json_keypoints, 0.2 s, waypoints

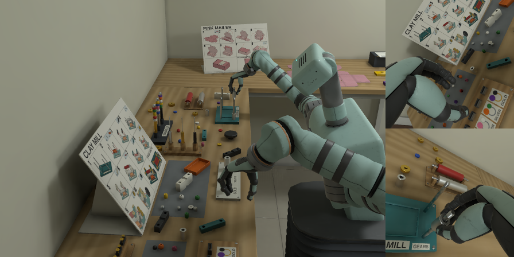R 409 -685 96, 11 14 -98, 86 -51 2, 10, tips 13 29 104, 20 54 105, 5 49 105. L 398 355 228, 0 0 -100, -91 42 0, 40, tips 13 -13 105, 20 -65 106, 5 -66 105. Base. Camera 416 1170 783, 10 -90 -43, -100 -10 -2
{"right": {"points": [394.8, -701.9, 214.2, 395.5, -676.8, 95.9, 421.6, -692.2, 96.7], "thumb": [12.8, 28.5, 104.4], "index": [20.0, 53.7, 105.4], "middle": [4.9, 49.0, 105.2]}, "left": {"points": [397.5, 355.6, 347.9, 370.7, 368.0, 227.8, 424.8, 342.8, 228.0], "thumb": [12.9, -13.3, 104.5], "index": [19.8, -65.5, 105.6], "middle": [5.3, -65.8, 105.3]}, "base": [0.0, 0.0, 0.000]}

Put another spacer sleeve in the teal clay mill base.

{"right": {"points": [388.1, -716.5, 180.1, 400.0, -679.4, 66.2, 417.1, -689.6, 66.4], "thumb": [13.9, 34.6, 102.9], "index": [19.0, 47.9, 103.5], "middle": [4.9, 48.3, 105.2]}, "left": {"points": [397.4, 355.8, 347.4, 370.4, 368.3, 227.3, 424.9, 342.9, 227.5], "thumb": [12.9, -12.2, 104.6], "index": [19.8, -65.7, 105.6], "middle": [5.3, -66.0, 105.3]}, "base": [0.1, -0.1, 0.000]}
